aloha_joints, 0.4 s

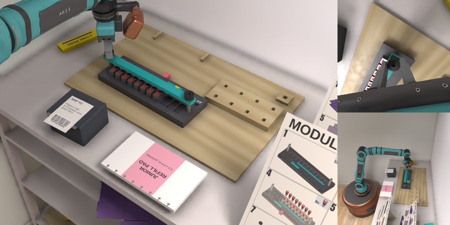R joints -4 14 87 0 79 57, 796 58 921, 0 0 -100, 79 61 0, 28. Camera -61 -721 1820, 59 39 -71, 55 -84 -1
[-0.078, 0.244, 1.514, 0.002, 1.382, 0.993, 0.25]

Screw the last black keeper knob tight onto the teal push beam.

[-0.077, 0.244, 1.515, 0.003, 1.381, 1.136, 0.23]
